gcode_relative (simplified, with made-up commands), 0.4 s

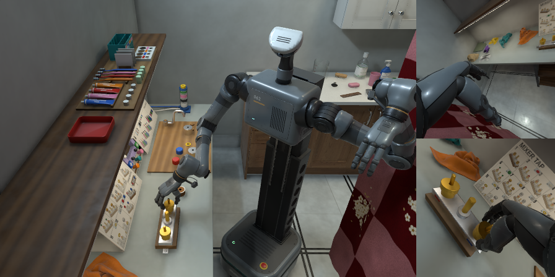R 562 -191 83, 0 0 -100, 90 -43 0, 47, tips 16 15 124, 26 78 125, 6 79 125, -14 43 56. L 265 441 545, 0 0 -100, -100 0 0, 96, tips 17 13 122, 29 -106 123, 6 -107 125, -18 -107 121. Base. Camera 1125 593 1158, -58 -56 -60, -69 72 0

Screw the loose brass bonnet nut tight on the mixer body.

T1 G91 G1 X-1.3 Y0.2 Z0.0 A-0.1 B-0.1 C43.8 S48.0
T1 M100 (ring) -0.1 -2.3 8.4
